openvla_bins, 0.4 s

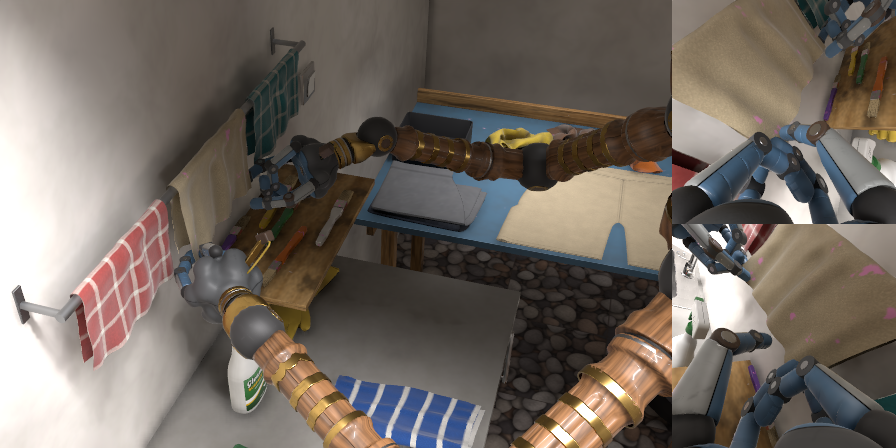R -165 -63 1633, -88 41 -24, -44 -53 73, 49, tips 0 -37 180, -27 0 110, 0 31 180, 15 0 140. L -238 56 1475, -43 -38 82, 90 -27 35, 0, tips 0 5 175, -27 0 110, 0 -14 180, 12 0 140. Base. Camera 2206, -1 -81 -59

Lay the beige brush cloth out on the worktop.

128 128 128 128 128 128 39 128 137 129 128 128 128 128 123 128 128 128 128 128 128 128 128 128 128 0 128 128 128 128 128 128 128 128 128 128 128 128 128 128 128
